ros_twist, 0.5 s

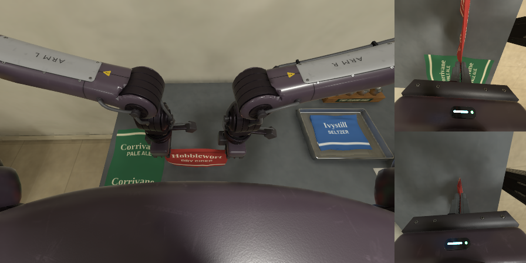R 317 -107 216, 0 0 -100, -100 0 0, 2. L 320 102 217, 0 0 -100, -100 0 0, 2. Base. Head 0 62. Camera 120 0 728, 47 0 -88, 0 -100 0

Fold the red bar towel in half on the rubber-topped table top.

right_twist: {linear: {x: 0.000, y: 0.000, z: 0.004}, angular: {x: 0.00, y: 0.00, z: 0.00}}
right_gripper: {position: 0.001}
left_twist: {linear: {x: 0.000, y: 0.000, z: 0.003}, angular: {x: 0.00, y: 0.00, z: 0.00}}
left_gripper: {position: 0.000}
cmd_vel: {linear: {x: 0.000, y: 0.000}, angular: {z: 0.000}}
head: {pan: 0.00, tilt: 0.00}
